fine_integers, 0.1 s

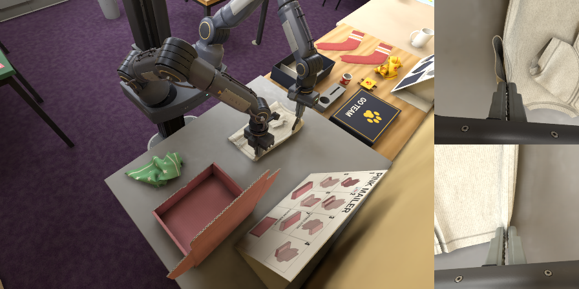R 559 -15 41, 21 0 -98, 98 0 21, 5. L 567 221 103, 19 0 -98, -98 1 -19, 2. Base. Camera 784 -478 832, -39 39 -83, 69 73 2
55916,-1489,4123,21141,21067,2283,456,56737,22082,10253,-21144,21302,-2021,180,0,0,0

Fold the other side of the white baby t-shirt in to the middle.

55442,-1456,4129,20762,20708,2800,659,54475,22158,10252,-20855,21013,-2525,0,-12,0,0
